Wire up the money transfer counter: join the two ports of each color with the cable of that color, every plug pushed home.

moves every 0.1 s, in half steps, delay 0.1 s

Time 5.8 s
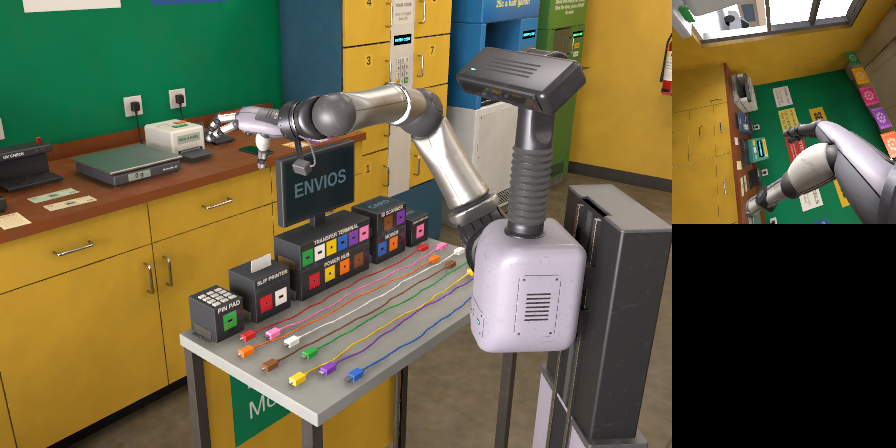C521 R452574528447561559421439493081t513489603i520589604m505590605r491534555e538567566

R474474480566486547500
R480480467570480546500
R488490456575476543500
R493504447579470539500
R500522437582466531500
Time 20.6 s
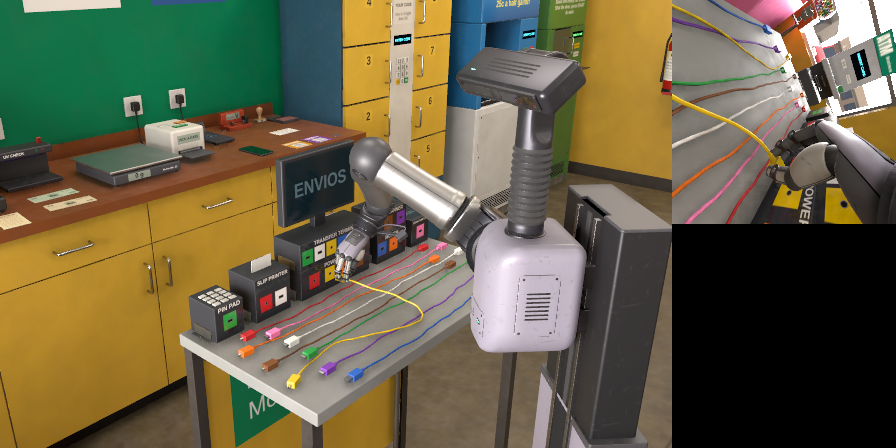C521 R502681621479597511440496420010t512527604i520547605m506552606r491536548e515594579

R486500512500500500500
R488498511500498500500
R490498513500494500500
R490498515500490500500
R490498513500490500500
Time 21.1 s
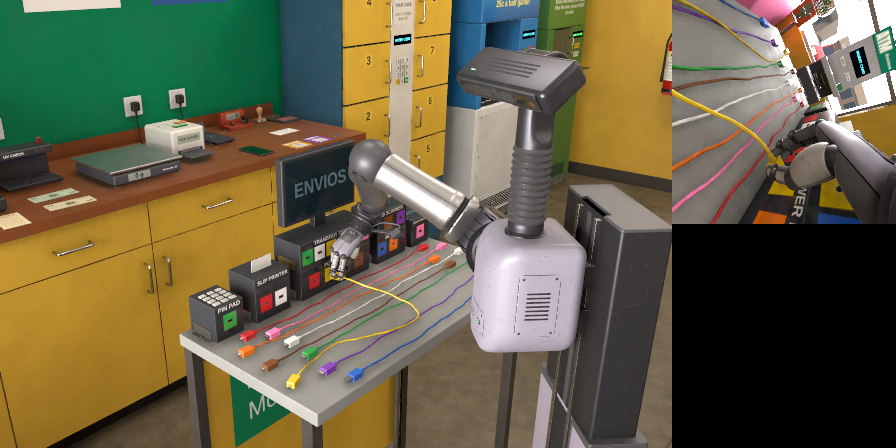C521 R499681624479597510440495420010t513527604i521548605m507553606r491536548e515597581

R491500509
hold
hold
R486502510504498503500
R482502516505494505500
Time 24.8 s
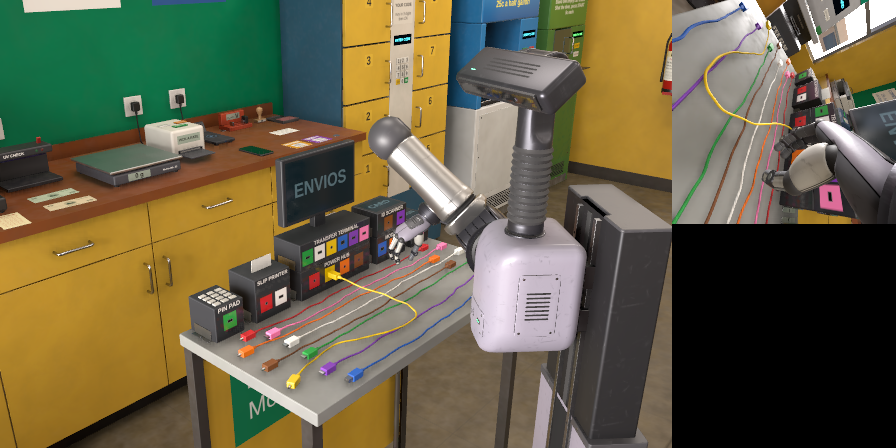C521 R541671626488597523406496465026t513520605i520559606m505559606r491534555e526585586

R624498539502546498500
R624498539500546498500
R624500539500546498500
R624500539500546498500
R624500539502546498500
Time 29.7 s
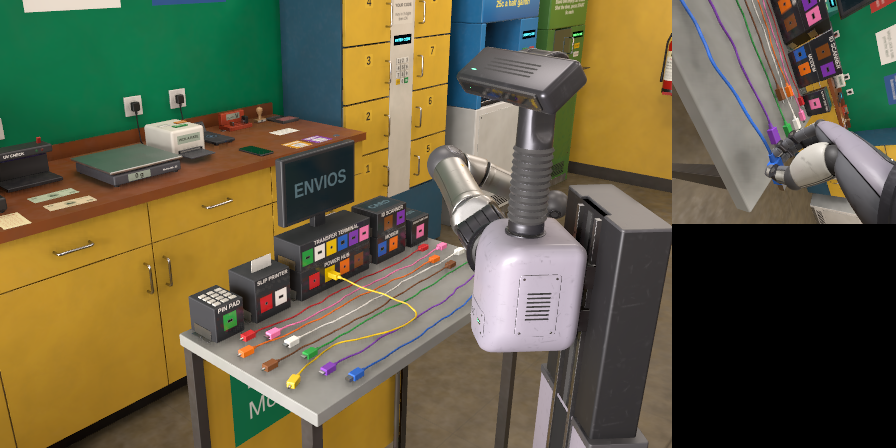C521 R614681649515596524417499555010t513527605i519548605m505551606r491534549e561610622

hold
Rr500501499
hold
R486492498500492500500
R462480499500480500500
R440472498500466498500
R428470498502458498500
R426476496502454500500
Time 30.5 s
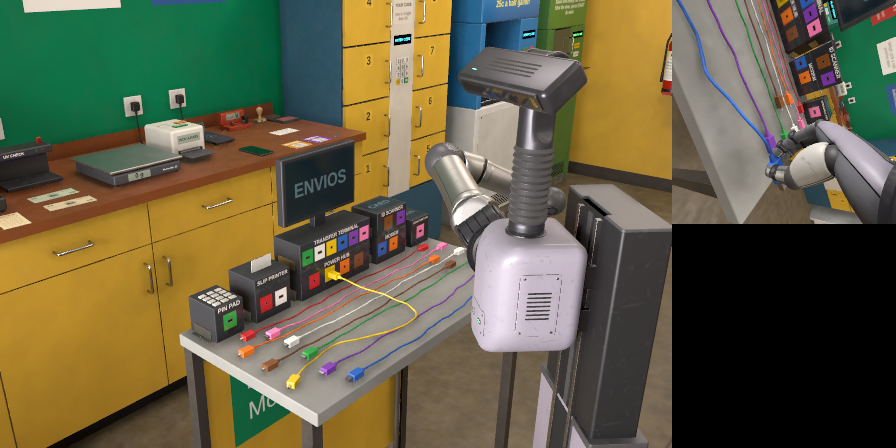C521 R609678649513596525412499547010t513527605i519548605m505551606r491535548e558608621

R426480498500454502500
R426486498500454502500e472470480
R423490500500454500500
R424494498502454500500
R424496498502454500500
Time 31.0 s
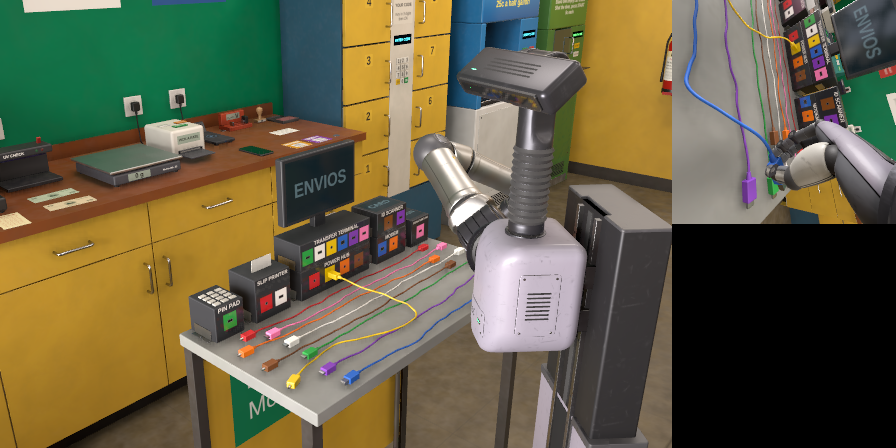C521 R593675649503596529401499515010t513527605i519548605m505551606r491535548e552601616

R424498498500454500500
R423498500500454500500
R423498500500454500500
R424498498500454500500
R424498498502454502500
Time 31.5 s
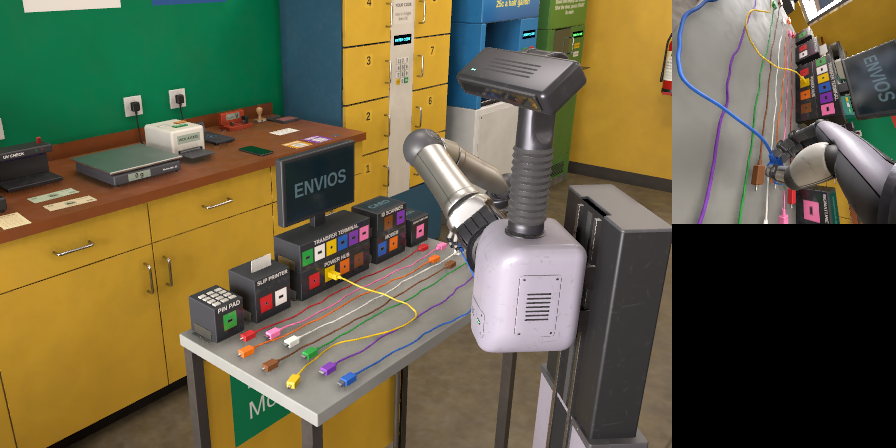C521 R577674649494596529402499482010t513527605i519548605m505551606r491535548e545598612

R423498500502454502500
R425500500502454502500
R425500502500454500500
R425504506500454500500
R426506510500454500500e489502494
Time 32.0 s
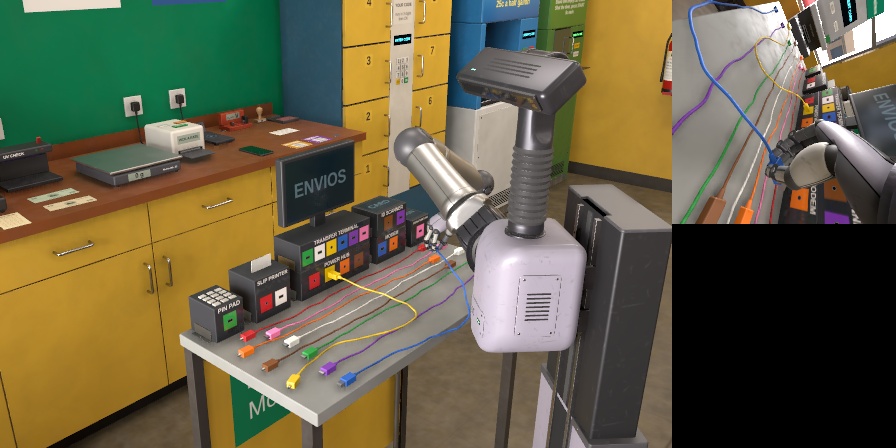C521 R559675649483595525415499447010t513527605i519548605m505551606r491535548e539597608

R427512516502454500500
R430516523502454502500
R437522530502458502500
R443528537500468500500
R457524533500480500500
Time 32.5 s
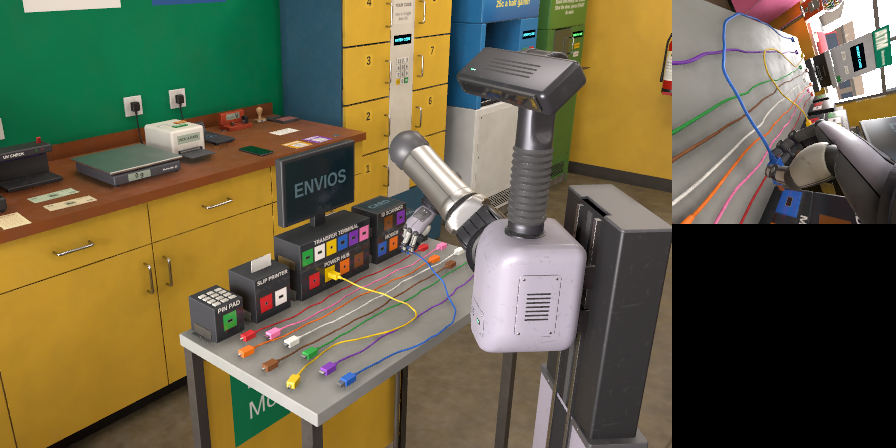C521 R545678653476595519435499424010t513527605i519548605m505551606r491535548e538599609

R473514521
R491504507502496500500
R498500500
hold
hold
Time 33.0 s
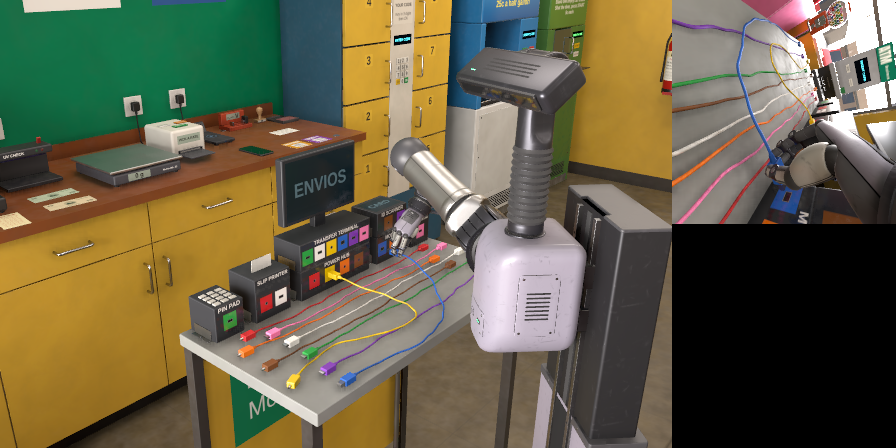C521 R539681658474595517443499418010t513527605i519548605m505551606r491535548e539603611

R493500505500502502500
R486502510497502504500
R482502514
R484500514
R486498512
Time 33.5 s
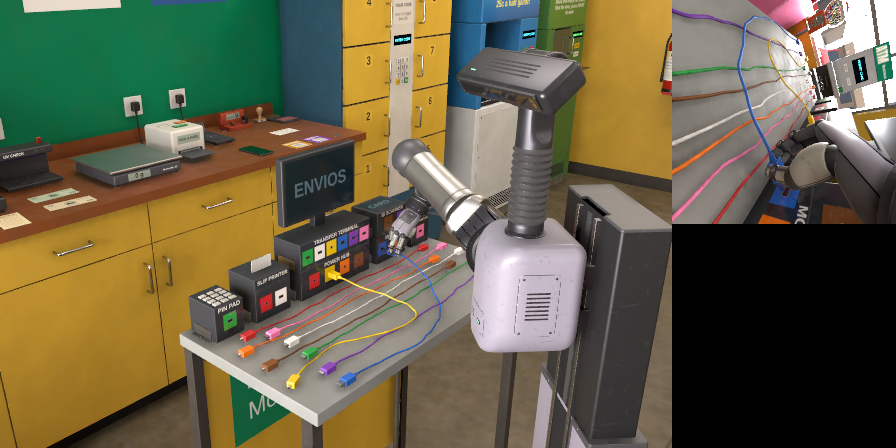C521 R537681660473595516442497418010t513527605i519548605m505551606r491535548e540604612

R486498510502496500500
R486498514502492500500
R486498516502488500500
R488498514
hold
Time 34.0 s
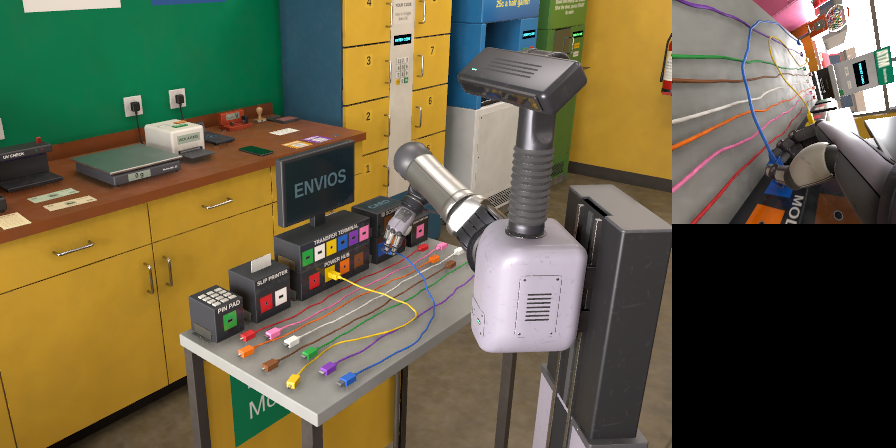C521 R535681662472595515446498416010t513527605i520548605m505551606r491535548e541606614

hold
hold
R486500510500494502500
R479500517500490502500
R477500523502482502500
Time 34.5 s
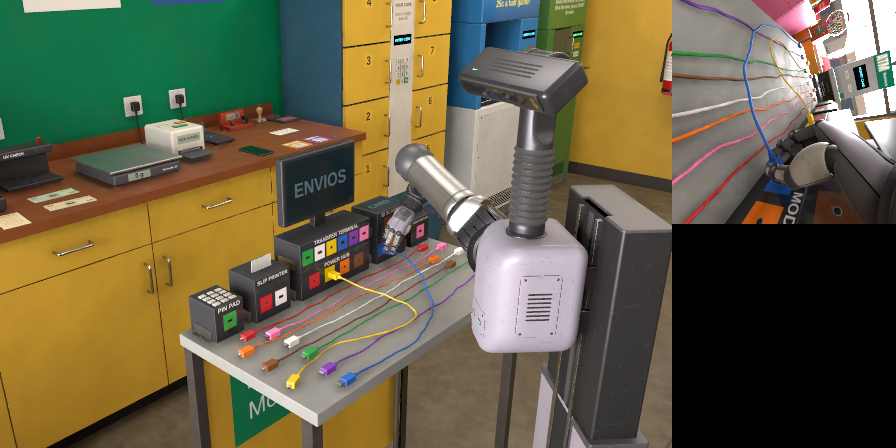C521 R534681663472595513449497414010t515528605i520549606m505552607r491535548e542608615

R476500527502478500500
R479500521502482500500
R484500516502492500500
R487502506504510503500
R490502497502524502500
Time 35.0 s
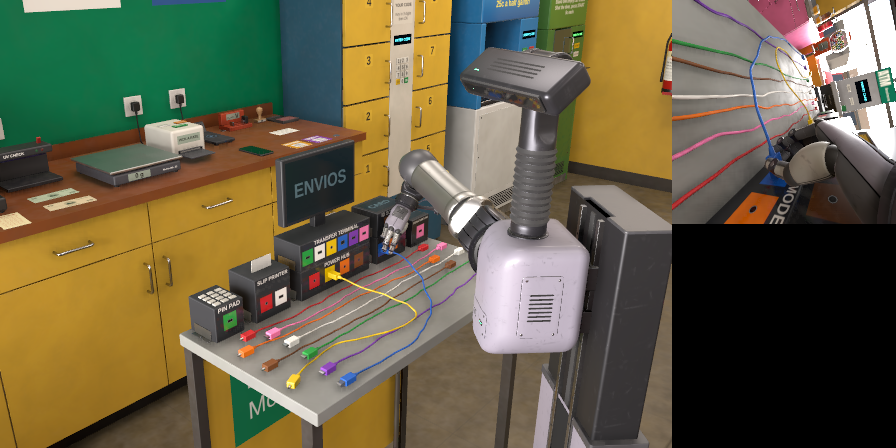C521 R533681665471595511457497410009t518532604i521554607m505554607r491535548e543611617

R498502488502534500500
R500502482502538500500
R502500484502528500500e490470485
R502500488t501519492i498491497m500488494r500501499
hold
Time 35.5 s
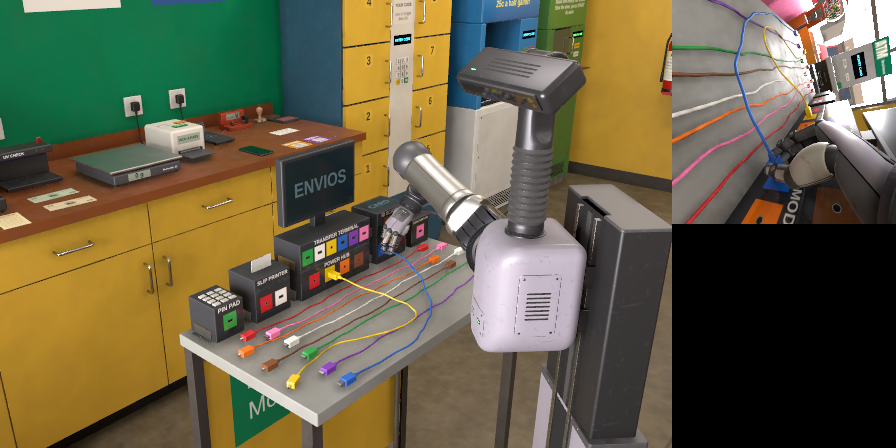C521 R533681663473595518440498420010t514527605i520548605m504552607r491535548e540606613

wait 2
R499498496t503516495i499495499m500492497
Rt501505499i500498500m500497499
Rt500499500i500501500m500501500
Rt500498500i500502500m500502500
R501496496t500498500i500504500m500504500
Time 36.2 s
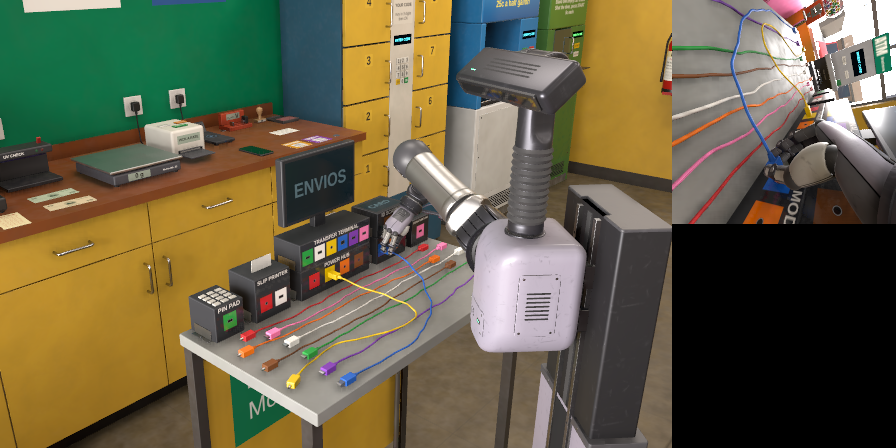C521 R533681663473595518439498421012t514526605i520549606m504552607r491536547e540604613

R503492494t500497500i500505500m500504500
R507480491t500494499i500508499m500506499r500499504
R514470484500500502500i500507500m501504499r500498505
R535458466497498508500t499498500m501502499r500498506
R555450449496496518500t499500500i500502500r500499504
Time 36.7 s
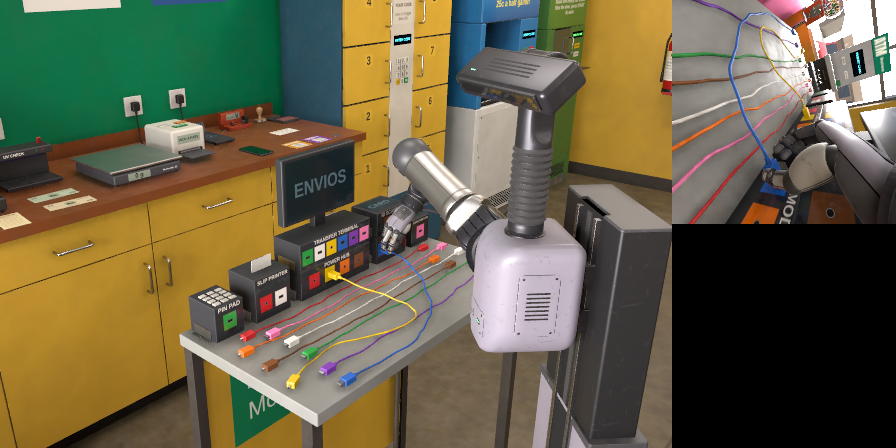C521 R534679662473595518439497421025t514520604i520557605m505559606r492535550e540603612

R571450437494494527500r500499503e531462498
R573458435493494533500r500500502e552460505
R553474453494494527500e547472508
R528488474r500500501
hold
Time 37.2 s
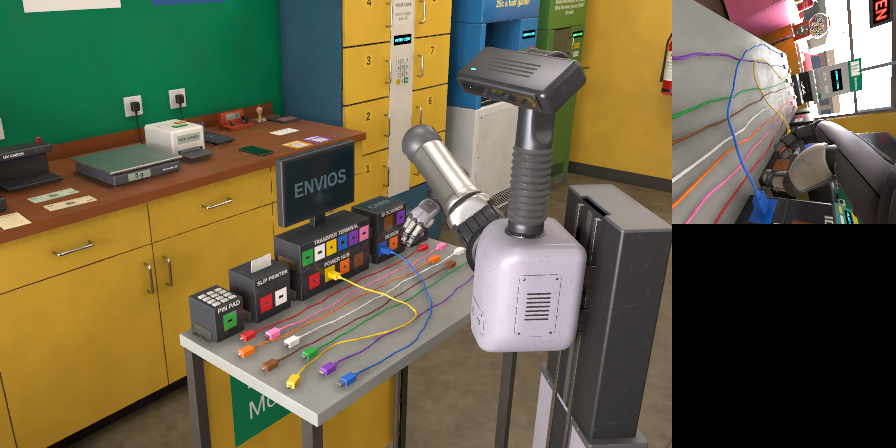C521 R547670650456589514443484419026t513520604i520559605m505559605r492534555e546595611

hold
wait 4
R500498498
hold
hold
R500498498 B497498500
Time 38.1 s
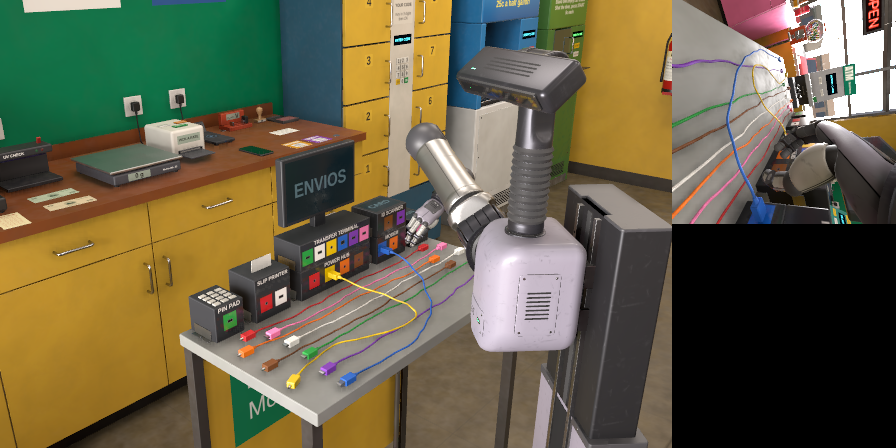C521 R548669649454588512444482419026t513520604i520559605m505559605r492534555e547595611

B487492500
B474484500
B462477500
B454473500
B451471499
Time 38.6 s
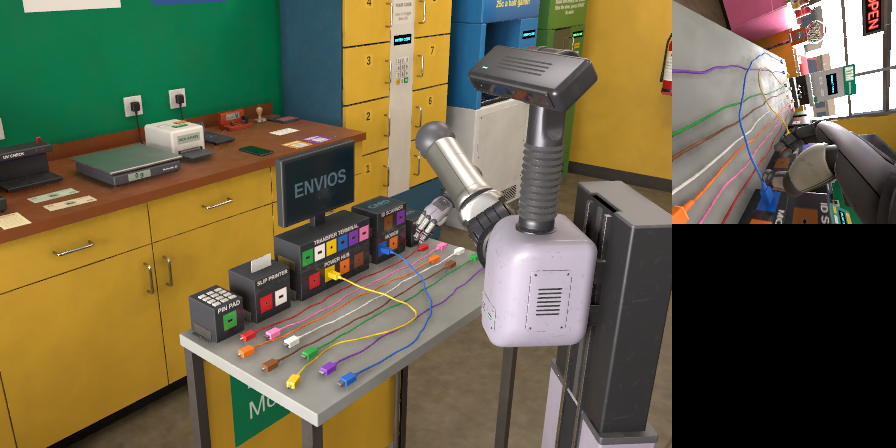C521 R557669655454588512444482419026t513520604i520559605m505559605r492534555e557595618

B453472499
B460476500
B471482500
R495498495500500498500 B484490500
hold
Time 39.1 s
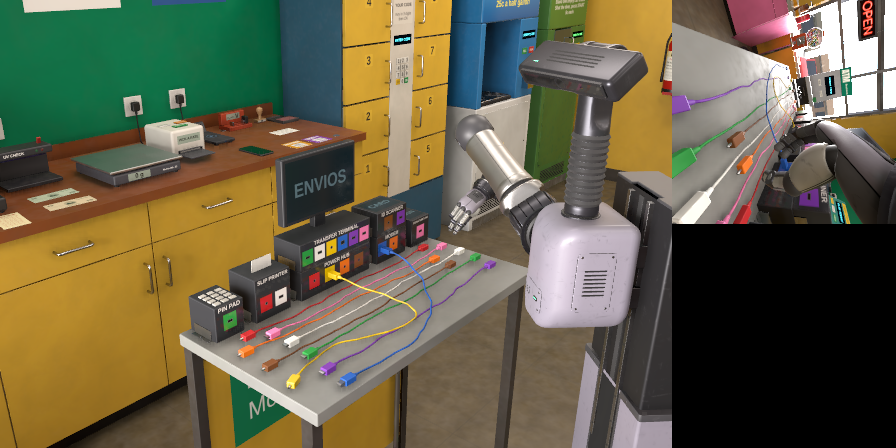C521 R580669670454588512444482419026t513520604i520559605m505559605r492534555e579594632

hold
hold
hold
hold
hold
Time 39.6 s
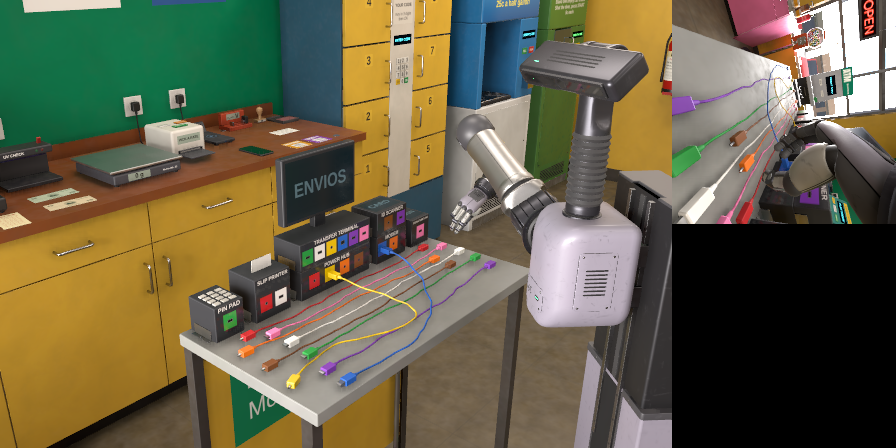C521 R580669671455588512444482419026t513520604i520559605m505559605r492534555e580595633

hold
hold
R467508518499500504500
R436518538499498506500
R410524554499498508500
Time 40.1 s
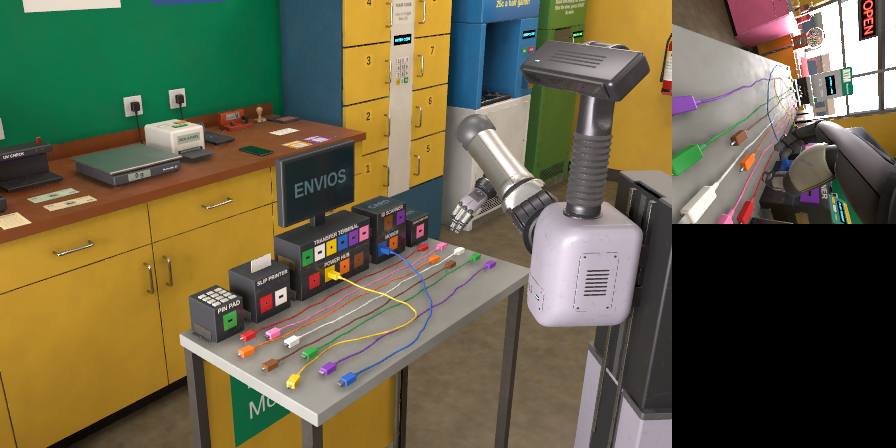C521 R580670671454588512444482419026t513520604i520559605m505559605r492534555e580595633

R403526557499498510500
R408524554499500510500
R419520547499500510500
R445512533
hold
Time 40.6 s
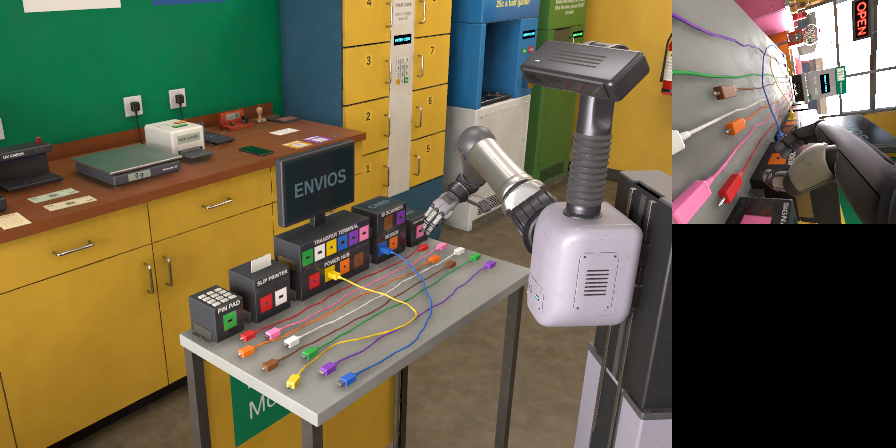C521 R561675683448585510447477419026t513520604i520559605m505559605r492534555e582604638

hold
hold
hold
R490524503
R481548509
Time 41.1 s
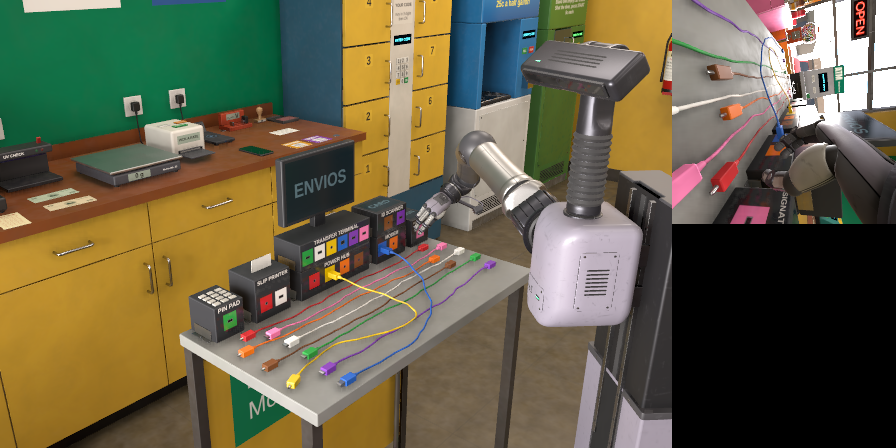C521 R557676685447584510447476419026t513520604i520559605m505559605r492534555e583606639

R480560511
R484556512
R493544505
R498534502
R501520496
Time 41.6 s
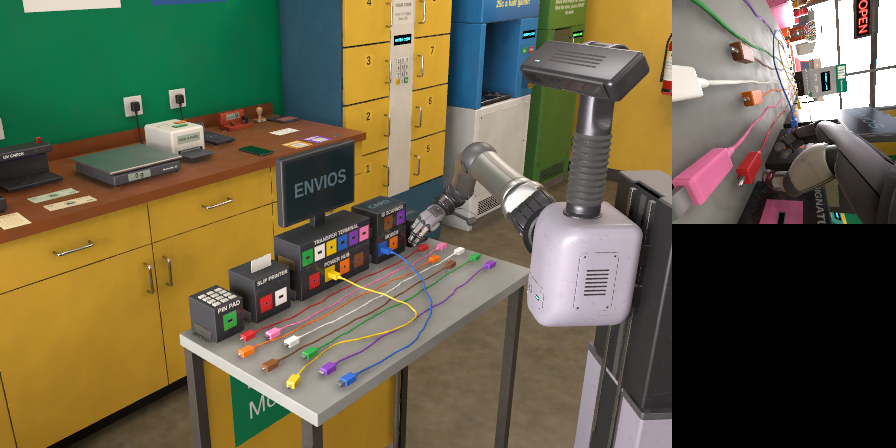C521 R554687688447584510447476419026t513520604i520559605m505559605r492534555e585614642

R503510494
R507502491
R512498487
R514498484e502488498
R517498482
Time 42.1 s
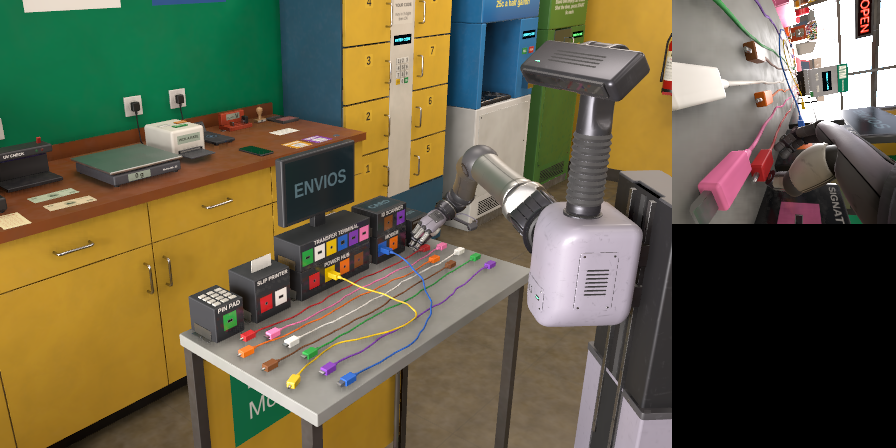C521 R555689687447584510447476419026t512520604i520559605m505559605r492534555e586615642

R515498482
R514498484
R507494491
R503488494
R503476496
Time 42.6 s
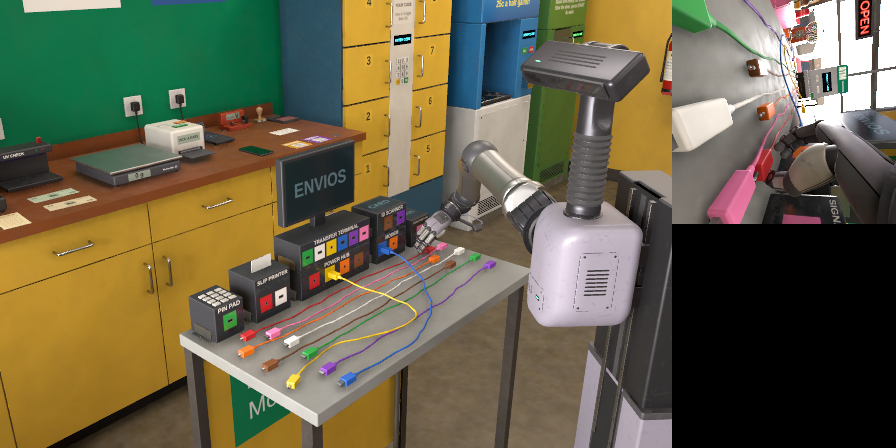C521 R558689684447584510447476419026t512520604i520559605m505559605r492534555e585612642

R503466494500502500500
R503464492498514498500
R505468493497528495500
R503476492495538493500
R503484494495544491500
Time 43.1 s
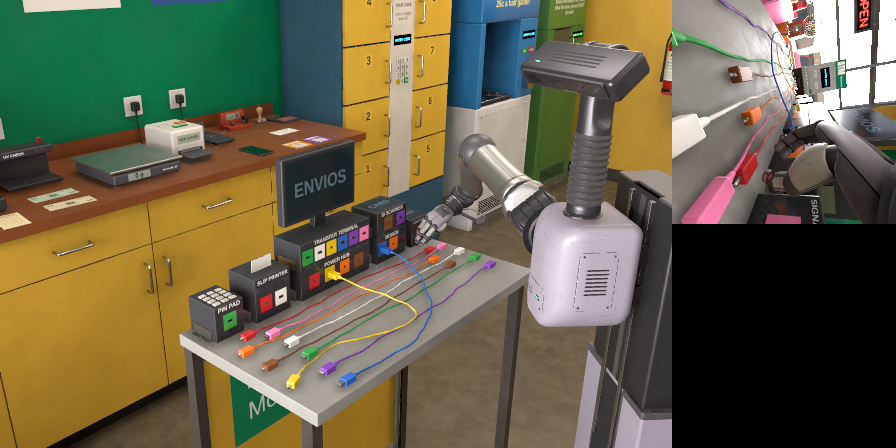C521 R559684683449585513441476423026t512520604i520559605m505559605r492534555e583607639

R501488494495546489500
R501490494493548489500e483458475
R501490494493548489500
R501490494493548491500
R501490496495548491500
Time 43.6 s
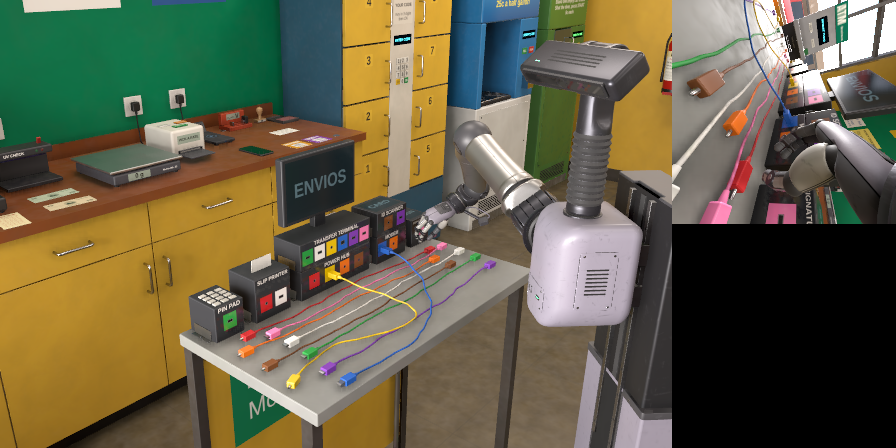C521 R559681683463589525416479451026t512520604i520559605m505559605r492534555e577596633

R501490496495548491500
R501490496493548491500
R501492496493548491500
R499492496493548489500
R499490496493548489500
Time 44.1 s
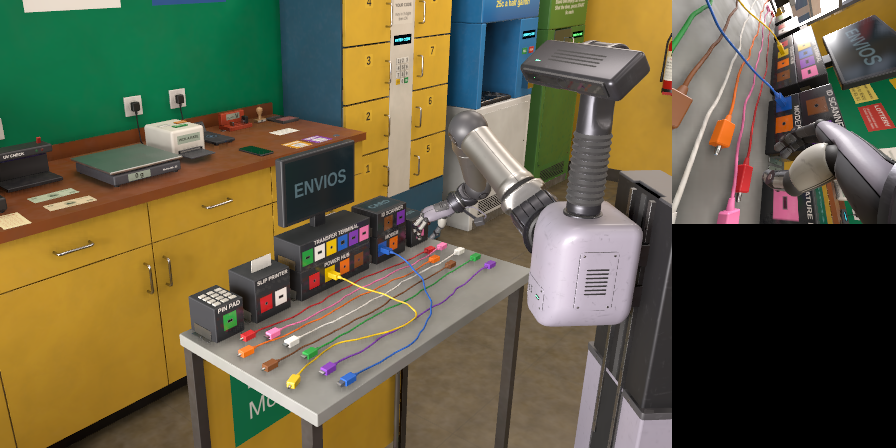C521 R560680683477592531403483481026t512520604i520559605m505559605r492534555e573591627

R499490496493548489500
R501490496493548491500
R500490498495548491500e481480463
R500490500495546491500
R500490500495546491500
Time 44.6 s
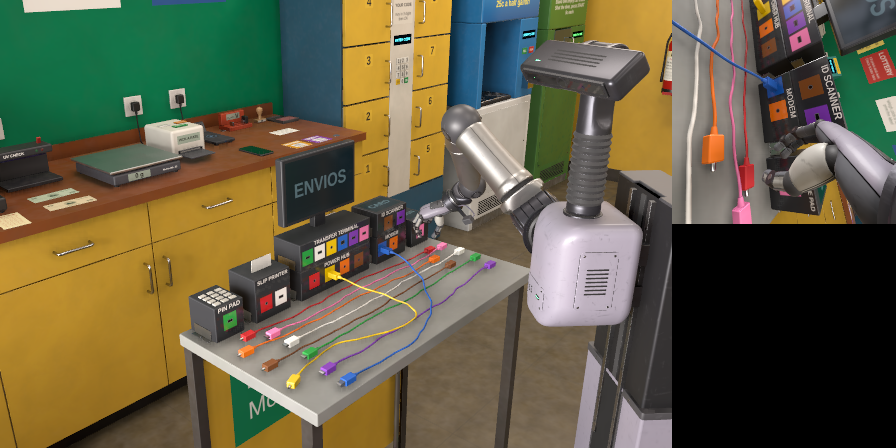C521 R561678682497595531403491520026t512520604i520559605m505559605r492534555e567585617

R500492500493548489500
R500492502493548489500
R497494504495546491500
R500496502497532494500
R500498500
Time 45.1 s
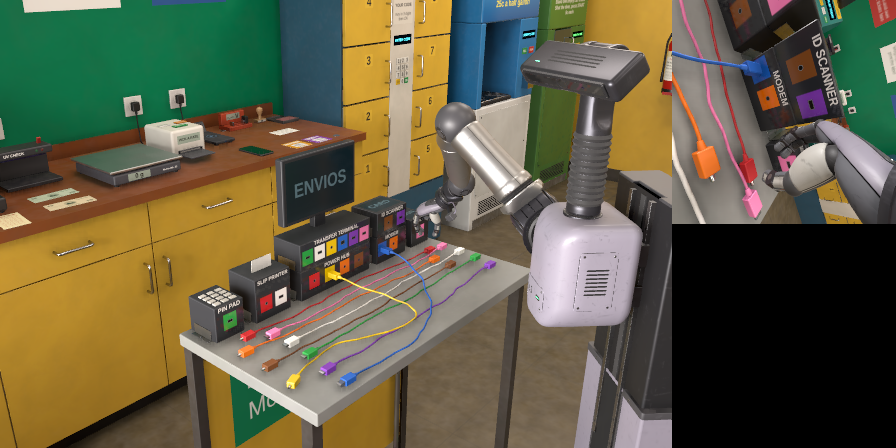C521 R561677683513596525413498550026t512520604i520559605m505559605r492534555e563583611

hold
hold
hold
R500524498500510500500
R498548498500518500500
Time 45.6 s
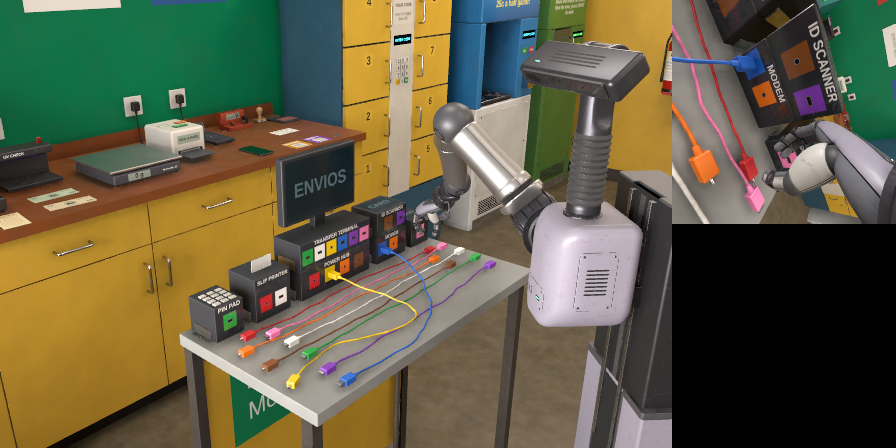C521 R561677683516596524417500556026t512520604i520559605m505559605r492534555e562583610

R500564498500518500500
R498560498
R500546498
R500530498
hold
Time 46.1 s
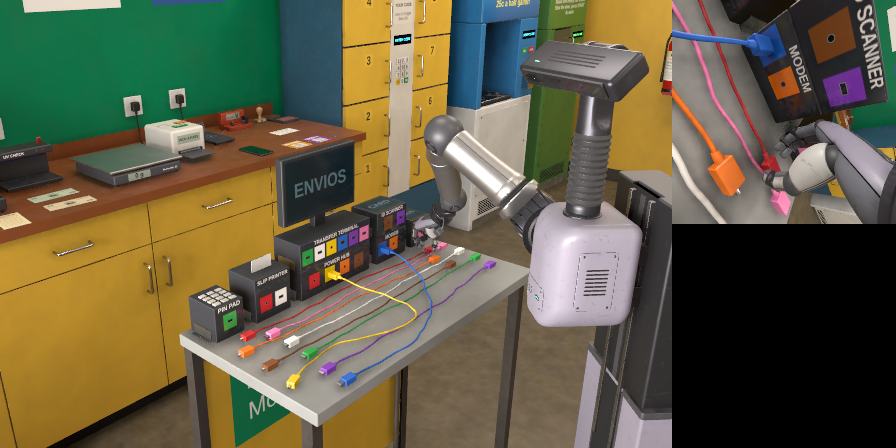C521 R561689683518596522422500563026t512520604i520559605m505559605r492534555e557591613

Rt500504500i500496500m500495500
R500500498t500505500
R500500498t500505500i500495500m500495500
Rt500504500i500495500m500494500
Rt500504500i500495500
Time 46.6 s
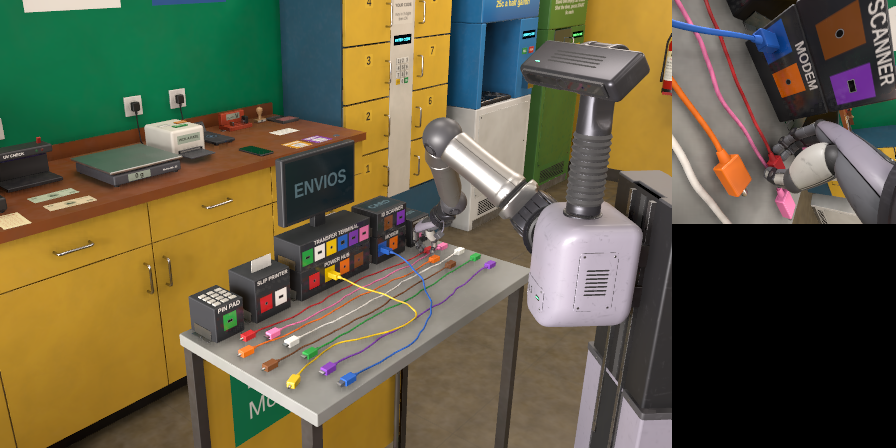C521 R561690683518596522422500563017t512524605i520554605m505554606r492534555e557592614

Rt500505500i500495500m500500499
Rt500506500i500495500
Rt500507499i500495500m500500499
Rt501506498i499498499m500496499
R500496498t502514496i499494498m500491498r500500498
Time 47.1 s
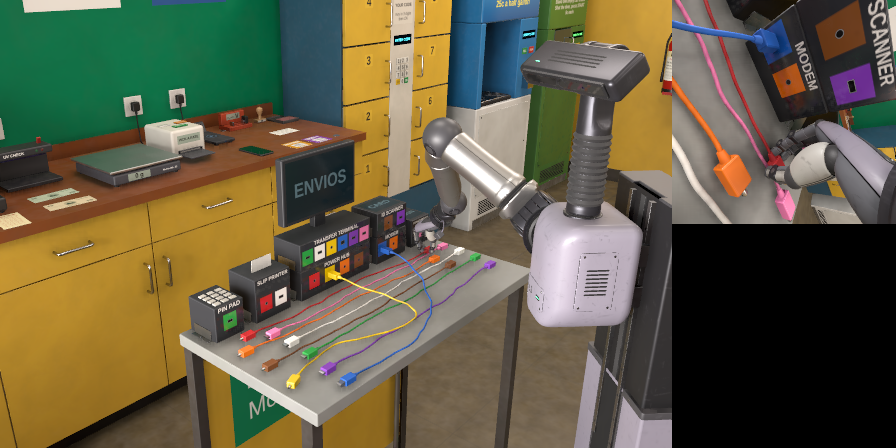C521 R561690683518596522422500563013t512526605i520549606m505554605r492534555e557592614

R500492498t502520493i498491496m499488496
R500480498t502521492i498490496r500500497
R500468498
R500454498r500500498
R502448498r500500498
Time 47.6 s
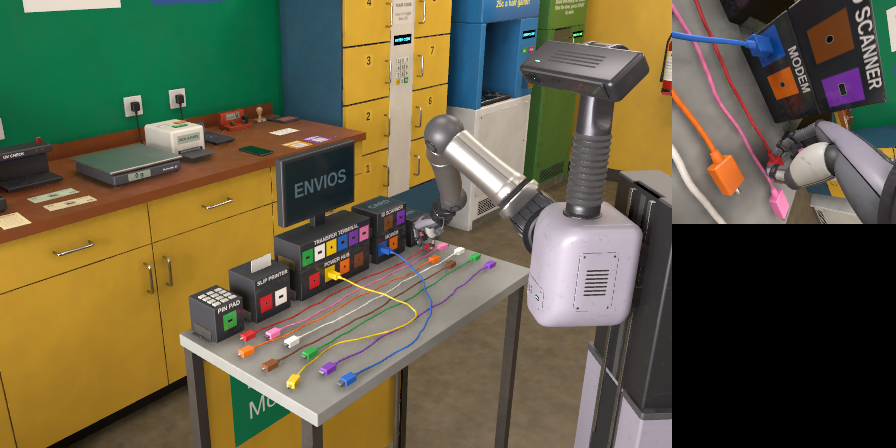C521 R561686683518596522422500563010t512528605i520548605m505552606r492534552e558589612

R502458498r500500498
hold
Rr500500498
hold
hold
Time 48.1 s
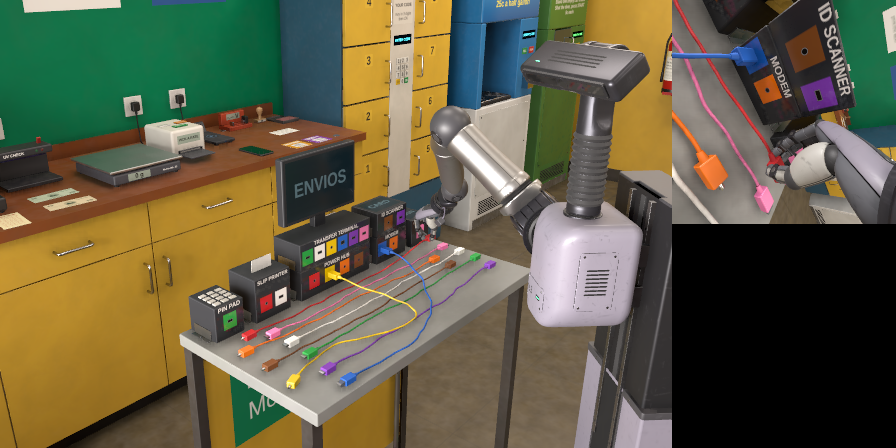C521 R561681683518596522422500563010t512528605i520548605m505552606r492534549e560585610

Rr500501498
hold
R498498498
hold
Rr500501500
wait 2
R493478465500486502500
R485460433500470502500
R472450407500458502500
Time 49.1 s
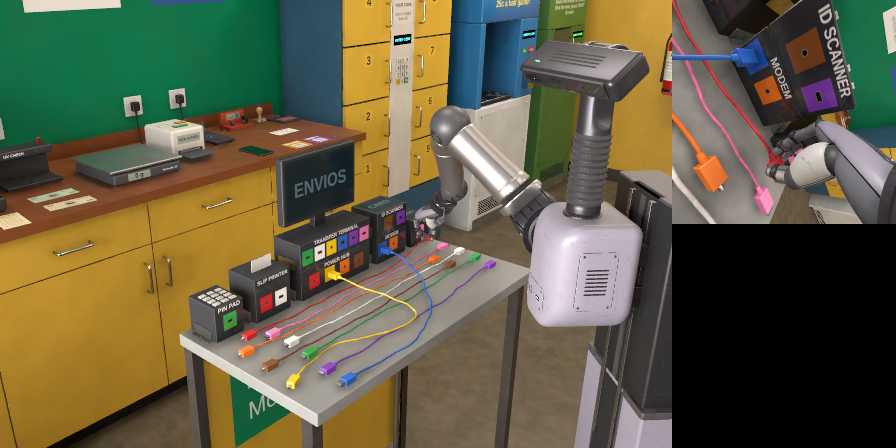C521 R561680682517596522421500562010t512528605i520548605m505552606r492536547e560584609

R465454400500454500500
R453468401498452500500
R445480404498450502500
R438488407498450502500
R434494406498450502500
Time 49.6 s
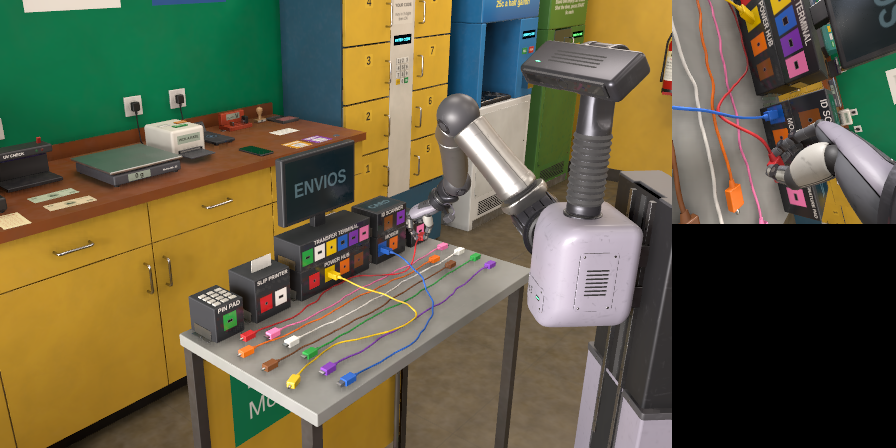C521 R552672662509596526406499533010t512528605i520548605m505552606r492536547e562576596

R432496408500452502500
R432498410500452502500
R432500410498452502500
R432500410498450500500
R432498410498450502500
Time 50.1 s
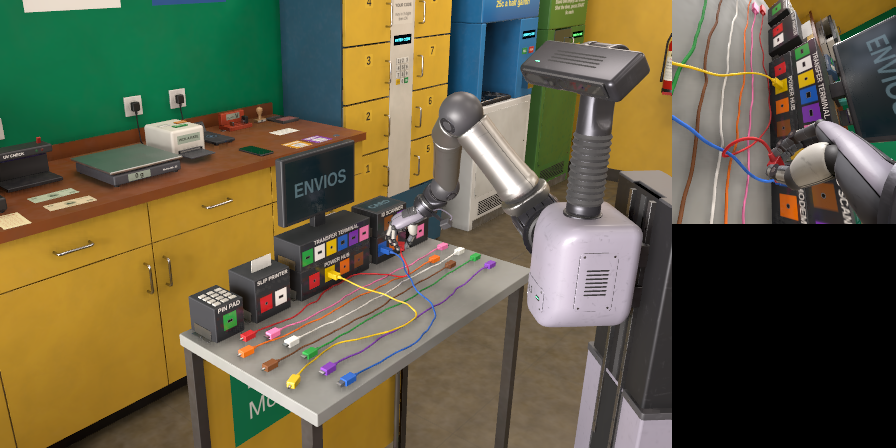C521 R537671643498596527400498497010t512528605i520548605m505552606r492536547e561573586

R432498410500450502500
R431498412500452502500
R431498412500452502500
R431498412498452502500
R429500412498450502500
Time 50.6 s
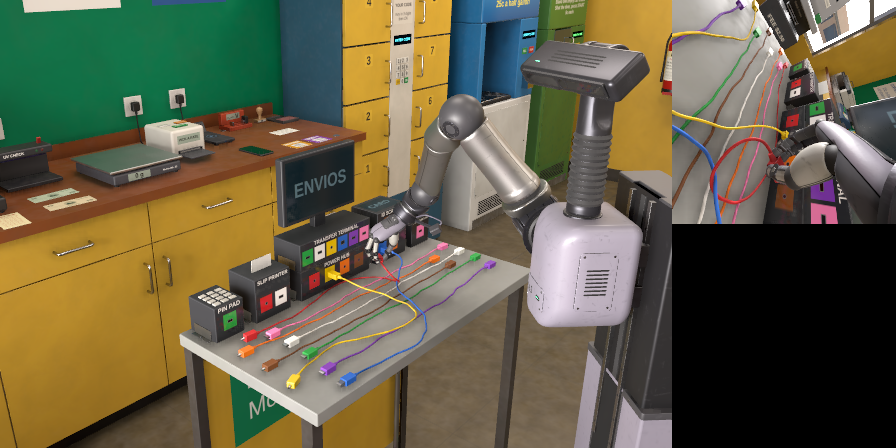C521 R521671623487596524409498459010t512528605i520548605m505552606r492536547e560574577

R427502413498450502500
R424508419500450502500
R419520443500452502500
R416534468500454500500
R421544501498462500500
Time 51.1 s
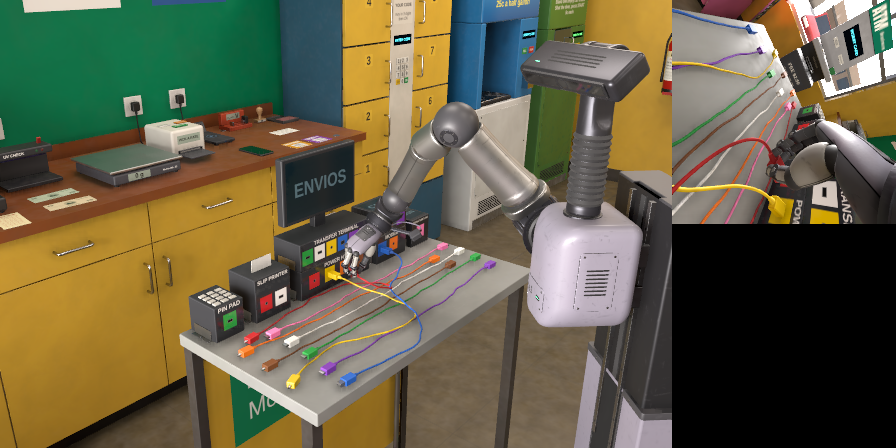C521 R506673607480596517427497431010t512528605i520548605m505552606r492536547e556577575

R434546523498470502500
R460534527
R484516516500492502500
hold
hold
